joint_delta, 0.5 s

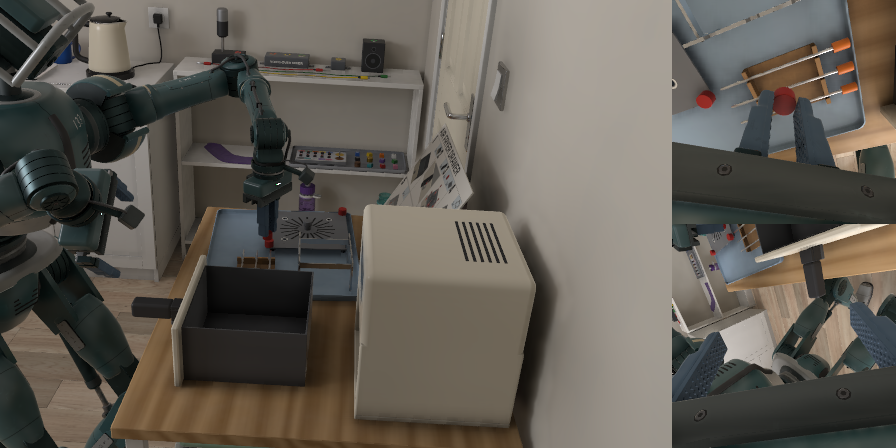R joints 92 59 -67 100 -46 87 -149, 409 -171 1080, -14 70 -70, 27 -65 -71, 110. L joints 112 59 -113 114 99 -82 -134, 416 266 902, 0 -1 -100, -9 -100 1, 20. Torso joints 313. Base. Camera 1090 -911 1587, -36 82 -44, 90 43 5

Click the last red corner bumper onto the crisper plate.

R499500499500499500499500 L468524498285499481506480 B500500500
